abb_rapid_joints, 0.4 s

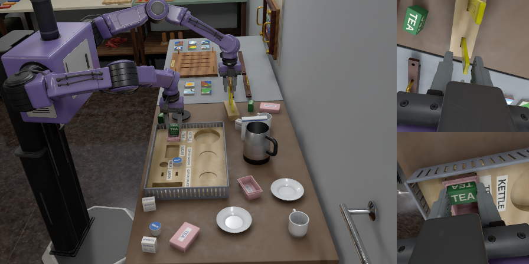R joints 96 -14 60 74 -54 -72 4, 411 142 71, 0 0 -100, 99 15 0, 40. L joints 108 29 20 55 -15 -68 -59, 620 409 111, 0 0 -100, -97 -26 0, 30. Torso joints 764. Base. Camera 769 -1174 937, -16 82 -56, 99 16 -5
T_ROB_R: MoveAbsJ [95.6,-14.2,59.7,73.8,-54.1,-72.5,4.1], vmax, fine, tool0;
T_ROB_R: g_MoveTo 40.4;
T_ROB_L: MoveAbsJ [108.4,29.4,20.2,54.8,-14.9,-68.5,-58.6], vmax, fine, tool0;
T_ROB_L: g_MoveTo 30.5;
Set_torso [764.4];
Set_base [0.0,0.0,0.0];

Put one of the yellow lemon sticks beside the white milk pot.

T_ROB_R: MoveAbsJ [94.9,-14.6,59.2,73.2,-54.6,-71.8,3.8], vmax, fine, tool0;
T_ROB_R: g_MoveTo 39.0;
T_ROB_L: MoveAbsJ [108.1,29.3,20.2,54.6,-14.9,-68.3,-58.8], vmax, fine, tool0;
